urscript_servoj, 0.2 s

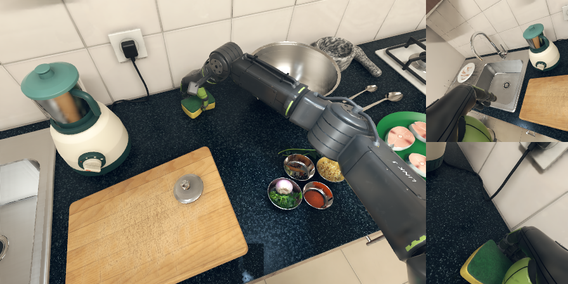R joints 59 56 -43 48 66 -56 -5, 592 -584 21, 0 0 -100, 98 -21 0, 40, tips 16 18 124, 21 74 125, 4 73 125, -13 71 122, -28 71 109. L joints 146 8 -88 88 108 -95 81, 357 -59 428, 0 0 -100, -100 0 0, 96, tips 15 12 123, 21 -106 124, 4 -106 125, -13 -107 122, -28 -104 102. Torso joints 399. Camera 289 -130 573, 28 -51 -82, -89 -45 -3
servoj([1.0313, 0.9773, -0.7505, 0.8294, 1.1575, -0.9828, -0.0807]) # right
rq_move(148) # right
set_thumb([0.016, 0.018, 0.124]) # right
set_index([0.021, 0.074, 0.125]) # right
set_middle([0.004, 0.073, 0.125]) # right
set_ring([-0.013, 0.071, 0.122]) # right
set_little([-0.028, 0.071, 0.109]) # right
servoj([2.5442, 0.1418, -1.5377, 1.5344, 1.8926, -1.6588, 1.4136]) # left
rq_move(0) # left
set_thumb([0.015, 0.012, 0.123]) # left
set_index([0.021, -0.106, 0.124]) # left
set_middle([0.004, -0.106, 0.125]) # left
set_ring([-0.013, -0.107, 0.122]) # left
set_little([-0.028, -0.104, 0.102]) # left
set_torso([0.399])

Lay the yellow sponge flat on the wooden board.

servoj([1.0603, 0.9866, -0.7484, 0.8465, 1.1481, -1.0202, -0.0713]) # right
rq_move(181) # right
set_thumb([0.016, 0.022, 0.124]) # right
set_index([0.021, 0.071, 0.125]) # right
set_middle([0.004, 0.070, 0.124]) # right
set_ring([-0.012, 0.068, 0.121]) # right
